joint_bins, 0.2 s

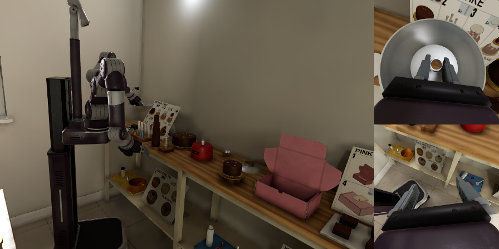R joints 71 37 9 129 53 51 -3, 258 -338 119, 47 58 -67, 84 -54 12, 94. L joints 45 -12 40 120 -36 -15 -154, 367 448 232, 60 38 -70, 54 -84 0, 31. Torso joints 737. Base. Camera 128 -1441 543, 32 92 -23, 95 -31 7

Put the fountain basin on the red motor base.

128 124 137 123 128 128 129 255 108 138 100 144 103 126 147 0 129 128 128 128
